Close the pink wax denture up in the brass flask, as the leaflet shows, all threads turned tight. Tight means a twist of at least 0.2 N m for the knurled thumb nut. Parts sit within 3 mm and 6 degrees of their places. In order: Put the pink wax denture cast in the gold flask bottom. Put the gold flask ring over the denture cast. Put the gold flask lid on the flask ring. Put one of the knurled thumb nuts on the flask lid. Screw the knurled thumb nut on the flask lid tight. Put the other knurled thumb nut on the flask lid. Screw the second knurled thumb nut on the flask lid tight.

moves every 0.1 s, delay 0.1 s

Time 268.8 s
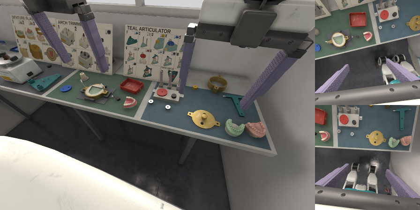C548 R532548300500600500593500464128e593492257 L448544329500600500593500464128e392485279

hold
L499500500500499500500
L493501501500497500500
L483503503501492500500
L473506505502487499500
L466510505501483499500
L461515504500480499500
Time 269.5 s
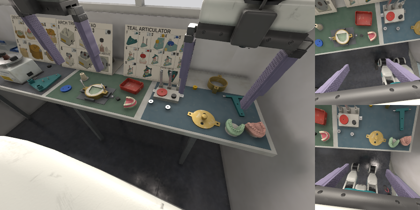C548 R532548300500600500593500464128e593492257 L441546330501600502597500475128e387489277

L460521503500477499500e473536492
L462528501499476499500e474543494
L468534501498476499500e478548498
L477539501497478499500e483551502
L488541502497480499500e490551508
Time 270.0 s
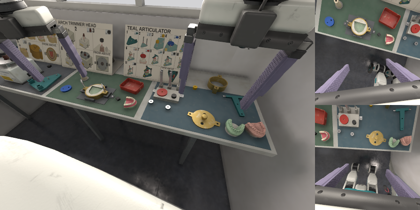C548 R532548300500600500593500464128e593492257 L421559331504600501598496517128e373510274

L499540503497483500500e497550515
L508537504497486502500
Re500500500 L515533506498488502500e508541522
L520527507500491502500e510530519
L522518508502494503500e513525521
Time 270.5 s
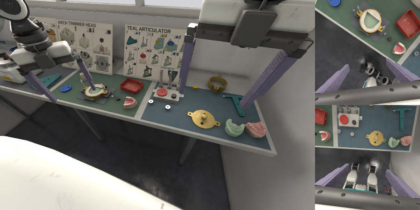C548 R532548300500600500593500464128e593492257 L422580334504600497588498547128e373537282

L521514506501496503500e514522520
L517509506501497502500e512514516
L511505504501498501500
L506502502
L502501501501500500500
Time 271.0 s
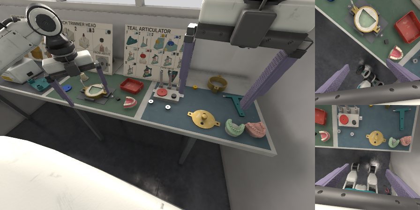C548 R532548300500600500593500464128e593492257 L431586337500600499584500554128e379547291

L500500500
hold
hold
L512502507500492500460e510506512
L526505516500482500460e520509524
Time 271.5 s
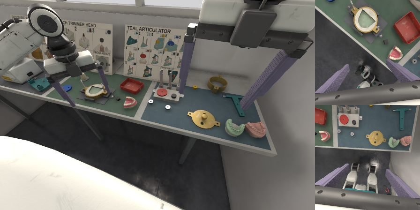C548 R532548300500600500593500464128e593492257 L432586337500600500584500554128e379547291

L538510524500470500460e530506533
L545513528500460500464e533501534
L547517529500456500500e533495531
L544522527501458499500e532496526
L532525520501467499500e524505516
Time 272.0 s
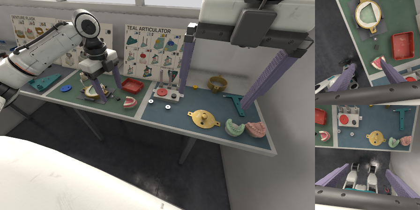C548 R532548300500600500593500464128e593492257 L452592349499600499540501592088e395548308

L519525512501479499500e514510507
L508517506501490499500e505505502
Le499501499
L500500500
hold
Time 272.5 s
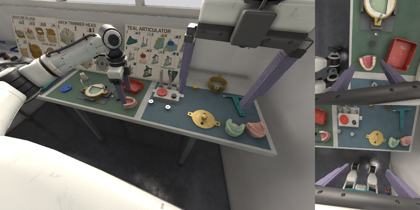C548 R532548300500600500593500464128e593492257 L462602356500600500505500600086e403550312

L500501500
L500507500
L500514501
L500519501
L500520500
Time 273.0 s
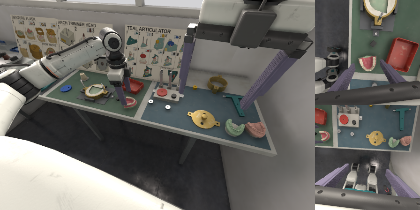C548 R532548300500600500593500464128e593492257 L462605356500600500505500600086e402552312

L500517500
L500513500
hold
L500502500
L500500500
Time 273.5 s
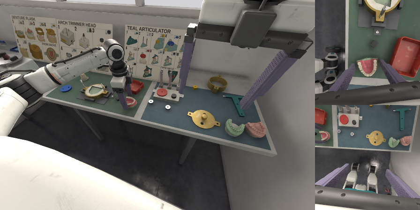C548 R532548300500600500593500464128e593492257 L462613356500600500506500600086e402555311

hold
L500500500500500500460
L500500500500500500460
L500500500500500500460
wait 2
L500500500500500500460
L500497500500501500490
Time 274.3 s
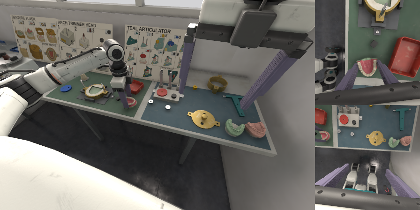C548 R532548300500600500593500464128e593492257 L462613356500600500506500600064e402555311

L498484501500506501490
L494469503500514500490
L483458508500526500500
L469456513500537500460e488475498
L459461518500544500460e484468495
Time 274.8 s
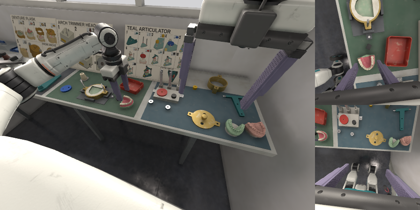C548 R532548300500600500593500464128e593492257 L456598358500600500535500594066e401550311

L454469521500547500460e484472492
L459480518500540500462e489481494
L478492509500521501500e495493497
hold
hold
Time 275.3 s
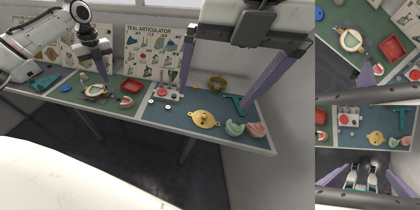C548 R532548300500600500593500464128e593492257 L439587366500600500583500556000e394538308

hold
L502501499500498500540
L512506494500489500540
L524512488500477500540
L533519484500464500540
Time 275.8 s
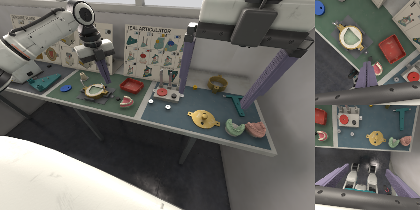C548 R532548300500600500593500464128e593492257 L442588364500600500575500566012e395539309

L536524483500456500540
L529527485500461500540
L520526490500472499524
L509516495500485499500
L502506499
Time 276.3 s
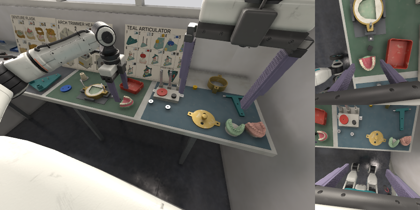C548 R532548300500600500593500464128e593492257 L457601357500600500522500598086e399545311

L500500500
hold
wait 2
L501507500500499500500
L501515500
L501519500499499500500e498503498
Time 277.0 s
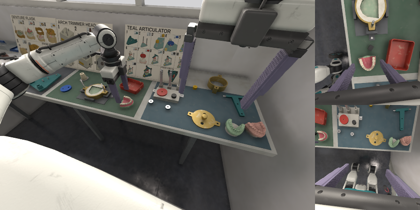C548 R532548300500600500593500464128e593492257 L457602357500600500520500598086e399546311

L500520500
L500516500
L500513499
L500507500
hold
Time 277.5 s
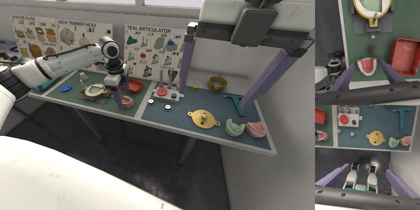C548 R532548300500600500593500464128e593492257 L457612357500600499519501598086e399548310

hold
hold
L500500500501500500460
L500500500500500500460
L500500500500500500460
L500500500500500500460
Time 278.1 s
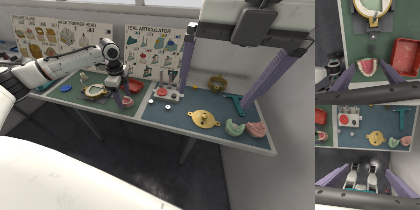C548 R532548300500600500593500464128e593492257 L457612357500600500519500598076e398548310

L500500500500500500490
L500500500500500500490
L500492500500500500490
L500477500
L493463504500508500500
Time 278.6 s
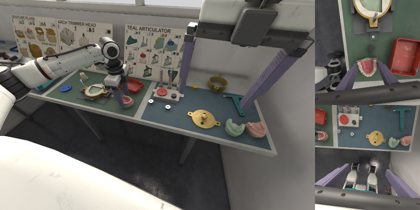C548 R532548300500600500593500464128e593492257 L457610357500600500519500598065e399548310

L479455510500523500500
L466455516500535500500
L458461519500541500500
L453469522500544500500
L451477524500546500500e493485496
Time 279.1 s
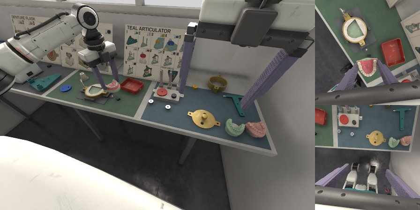C548 R532548300500600500593500464128e593492257 L442588364501600500567500574065e395540309

L449488524500546501500
L448502524501546501500
L454519522501544501500
L467537516501539501500
L481543509501531501500
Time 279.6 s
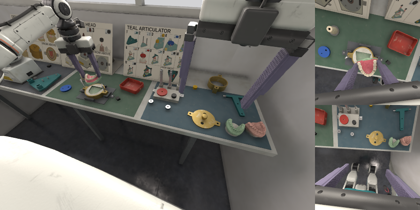C548 R532548300500600500593500464128e593492257 L416588376501600499600499499064e393537307

L492537504501519501500
L498524501501510501500
L500510500
L501502500
hold
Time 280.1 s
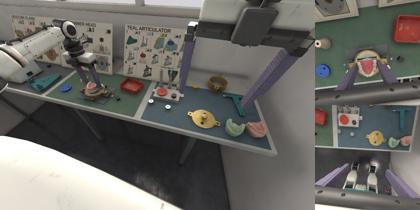C548 R532548300500600500593500464128e593492257 L413602378500600500596500473065e391541306

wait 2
L500500500
L500501501
L500503502500501499500
L500504501
L500505500
L500505500
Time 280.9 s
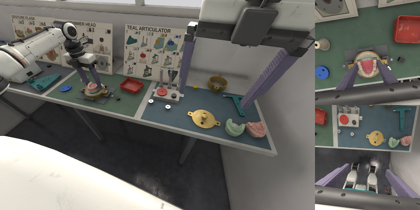C548 R532548300500600500593500464128e593492257 L413604378501600500596499473065e392542306

L500504500
L500504500
L500505500
L500505500
L500504500
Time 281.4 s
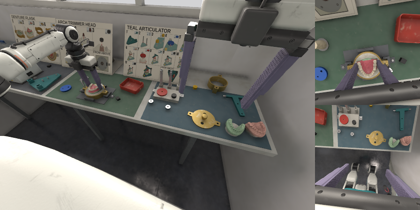C548 R532548300500600500593500464128e593492257 L413607379501600500596500473065e392543306

hold
hold
L500500500500500500500
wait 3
L500501500500500500513
hold
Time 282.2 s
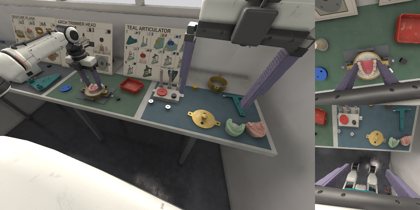C548 R532548300500600500593500464128e593492257 L413607379500600501596500473065e392543306

hold
hold
hold
hold
R510498511 L500484500
R521495524 L501466499
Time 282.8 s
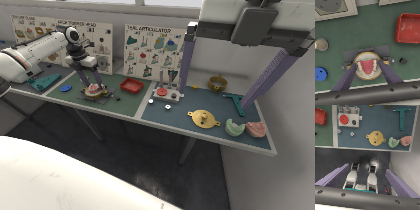C548 R532548300500600500593500464128e593492257 L413607379500600501596500473078e392543306

R532493535 L509452495499498500500
R536492540 L519447490499495500500
R533493537 L533452484500493500500
R525495528e494501505 L545463477500492500500
R514497516 L552474473499492500500e507492507
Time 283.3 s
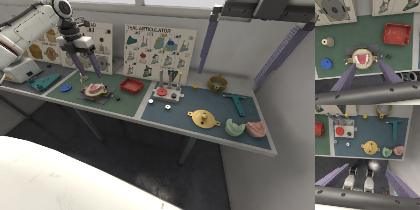C548 R547544317499600499593500464128e593496260 L421583374500600501598500479078e393537307

Re498498500 L555481472499492500500e509489508
L549488475499494500500e510489507
L538494480499496499500e508491506
R500500500 L522498489e506493504
L507500496499499499500
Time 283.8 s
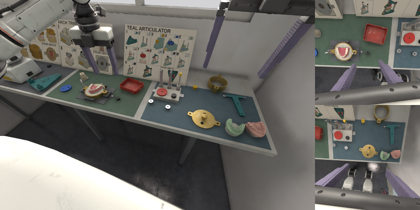C548 R551543321500600500593500464128e592495261 L446573361499600501600501491078e397532311

hold
L500500500
B501500499
B507500491
B519500477
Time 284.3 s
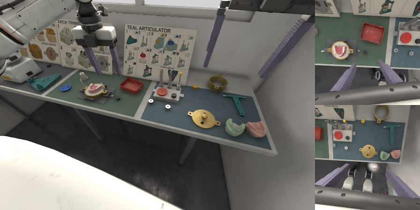C548 R551543321500600500593500464128e592495261 L448573360500600500600500492078e397531311

L502501502 B533499461
R503502502 B545498447
L503501502 B553497437
B556496432
B556496433
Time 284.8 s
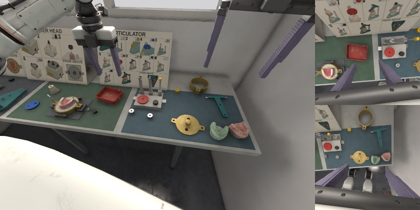C549 R558543321500600500593500462128e598495260 L456573362501600500599499490078e404530314

B552497437
B545498445
B535498457
L499499498 B522499473
L498499498 B509500489
